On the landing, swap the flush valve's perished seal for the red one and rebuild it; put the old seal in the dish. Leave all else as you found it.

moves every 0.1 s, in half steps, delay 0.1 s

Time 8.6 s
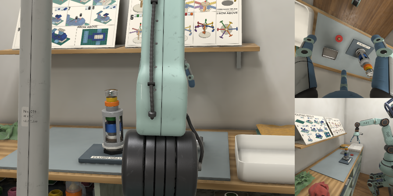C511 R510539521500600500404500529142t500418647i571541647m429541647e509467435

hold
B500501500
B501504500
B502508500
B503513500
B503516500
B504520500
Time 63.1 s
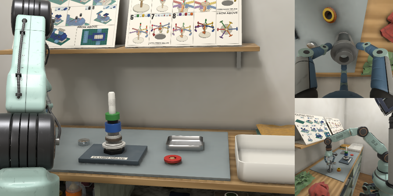C511 R399576586500600500424500565077t500454646i540523646m460523647e424491506

R514438494i501501500
R532424486
R559432470
R580452459
R591460456
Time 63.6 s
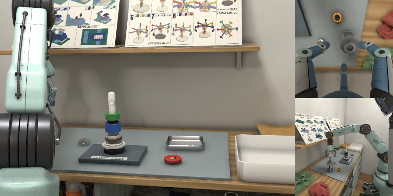C511 R408560581500600500424499565082t500451647i543525646m458524647e430481496

R593460454
R591460456
R591462456
R591462456
R591464456
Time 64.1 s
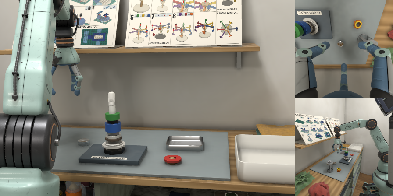C511 R431550570499600501424499565082t500451647i543525646m458524647e438473484

R593470454
R595478454
R597488453
R588498456
R568502467
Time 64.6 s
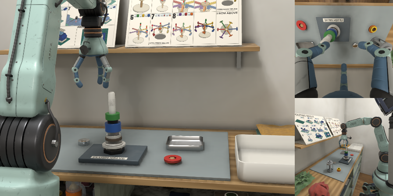C511 R458543557499600500424499565082t500451647i543525646m458524647e443468473

R546502479
R524502489
hold
R500500500
hold
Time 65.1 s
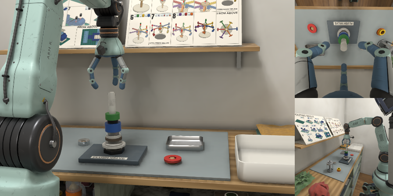C511 R469543552500600500424500565082t500451647i543525646m458524647e445467470

hold
R500520500t500505500i491495500m504497500
R500544500
R501564501t500505500i496497500m504497500
R501576501t500505500i497498500m504498500
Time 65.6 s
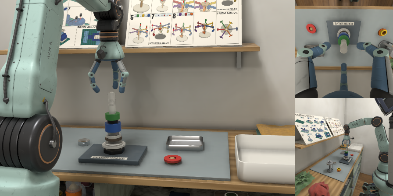C511 R469548552500600500424500565074t500455647i537522647m460523647e445467471

R500578500500502500500t500505500m504498500
R500568500t500504499i496497499m504498499
R500552497t500514497i483490495m517490496
R500532497t500505499i495497499m506497499
R500516500t500498501i504502501m498501501
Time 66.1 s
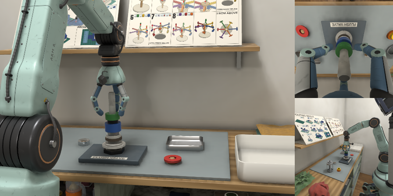C511 R469567552500600500425500566057t500463646i530517645m468518646e446469476

Ri509505502
Ri506504502
Ri502502501
Rt500505500i496498500m504498500
hold
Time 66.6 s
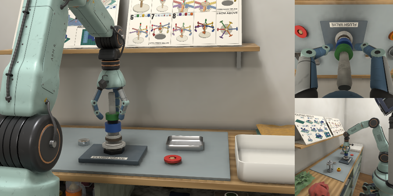C511 R469569552500600500425500566062t500461647i534520647m466519646e447470477

Rt500506500i495497500
Rt500505500i496497500m504498500
Rt500505500i496498500m504498500
Rt500506500i496497500m504498500
Rt500506500i496498500m504498500
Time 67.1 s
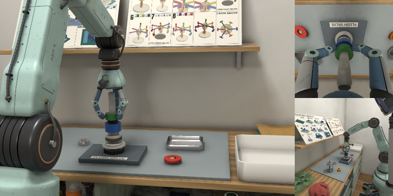C511 R469569552500600500425500566047t500469647i528516647m472516646e447470476

Rt500502500i499499500m501500500
Rt500507497i491495497m508495497
Rt500513494i483490493m516490493
R500498500t500518492i478488489m521487490
R500480500t500517493i479488490m520489491
R499456501
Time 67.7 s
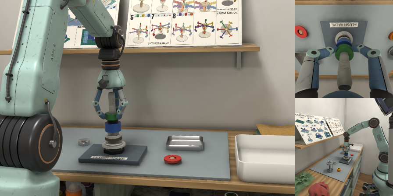C511 R469569552500600500425500566042t500472646i526515646m474514646e447470476

R499428501
R499406501
R500394500
R508396500
R542430492
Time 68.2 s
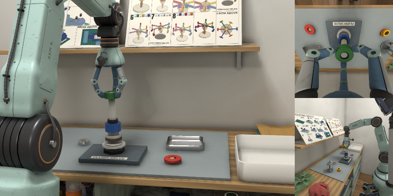C511 R469548552500600500425500566042t500473646i526515646m474514646e445467470

R579470485
R597508483
R600534482
R591554483m521491491
R584566482
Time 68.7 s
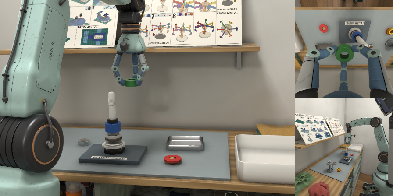C511 R489542548499600500425500566042t500473646i526515646m474514646e449468472

R581576482
R577578483
R573578485
R573580485
R576580485
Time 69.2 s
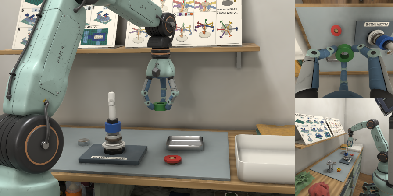C511 R513565543499600500425500566042t500473646i526515646m474515646e462476481

R576578485
R574578486
R573578485
R567578485
R557578487
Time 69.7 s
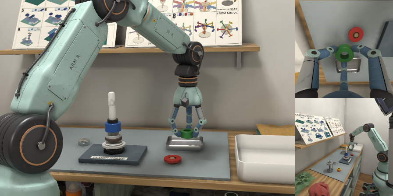C511 R533587539499600499425500566042t500473646i526515646m474515646e478487488

R532562494
R513548498501500499500
R503534500
R500524500
hold
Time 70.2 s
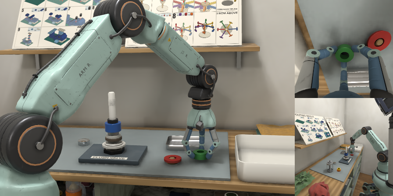C511 R540600538500600500425500566042t500473646i526515646m474515646e483493490

hold
R500500500
hold
R500500500t500512496i485491494m516493494
Rt500504499i495497499m506498499
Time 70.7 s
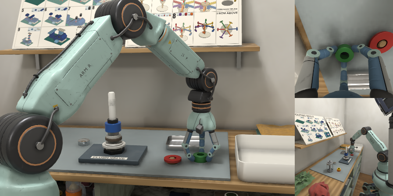C511 R540602538500600500425500566042t500473646i526515646m474515646e483494491

R500498500t500499500i501500500m499500500
Rt500497500i502501500m497501500
Rt500495500i504502500m496502500
Rt500491500i506504500m493504500
R500496500i504503500m495503500
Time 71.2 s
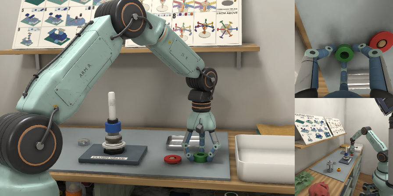C511 R540602538500600500425500566050t500468647i529517647m471517646e483494490

R497482500m497502500
R493464499t500499500
R470452497503506508500
R443446494508512518500
R419458488510518525500
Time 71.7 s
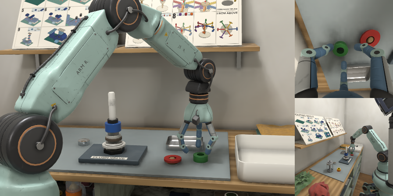C511 R535593537496600502427496568060t500462647i533519647m467519646e480490488

R403472488511522529500
R396478487514522532500
R395480488513522533500
R395480488513522533500
R397480488513522533500
